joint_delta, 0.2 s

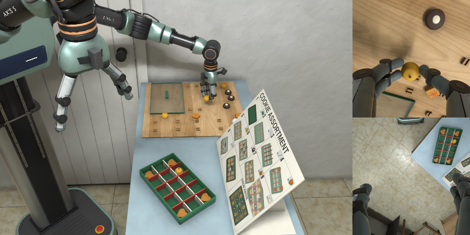R joints 108 -21 9 7 -116 -67, 623 -10 1380, 0 0 -100, 0 100 0, 126, tips 0 -75 146, 12 74 147, -12 74 147. L joints 1 63 56 66 -76 124, 355 704 913, 0 1 -100, 90 -43 0, 25, tips 0 21 145, 12 -20 146, -12 -22 146. Torso joints 831. Base. Camera 1075 -245 1741, -55 56 -63, 72 70 0

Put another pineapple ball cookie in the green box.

R491500516497493500500i500500500m500500500 L448511628508489613485t500497499i500500500m500505499 B500500500
